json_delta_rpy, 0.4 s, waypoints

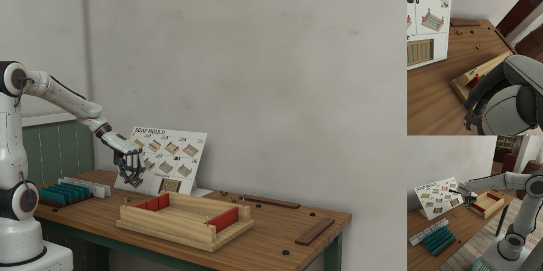R 526 -32 125, 0 -3 -100, 42 -91 3, 5, tips 22 54 175, 33 81 177, 9 81 177, -14 57 92, -30 56 84. Base. Camera -674 -1200 558, 81 56 -16, 56 -83 -2

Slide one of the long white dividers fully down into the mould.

{"arm": {"position": {"x": 30.9, "y": 133.3, "z": -11.9}, "rotation": {"roll": 1.1, "pitch": -0.4, "yaw": 25.2}, "grip": 0.09, "thumb": {"thumb_x": -1.0, "thumb_y": -5.0, "thumb_z": 2.0}, "index": {"index_x": 1.0, "index_y": 2.0, "index_z": 1.0}, "middle": {"middle_x": 0.0, "middle_y": 2.0, "middle_z": 2.0}, "ring": {"ring_x": 0.0, "ring_y": 0.0, "ring_z": 2.0}, "little": {"little_x": -0.3, "little_y": 0.1, "little_z": 1.4}}, "base": {"forward": 0.0, "left": 0.1, "turn_left": 0.0}}
